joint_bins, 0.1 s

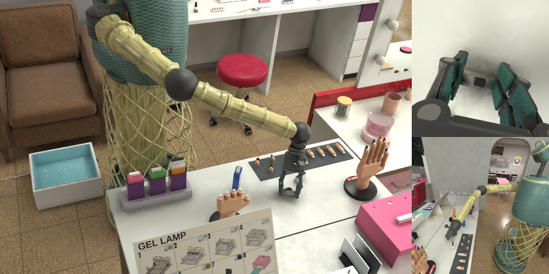R joints 88 -8 64 57 75 76 113, 896 193 27, 36 -31 -88, -65 -76 0, 49. Torso joints 759. Camera 1765 -725 1258, -66 40 -63, 49 87 5

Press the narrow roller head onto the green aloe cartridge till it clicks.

128 128 128 128 128 128 128 89 128
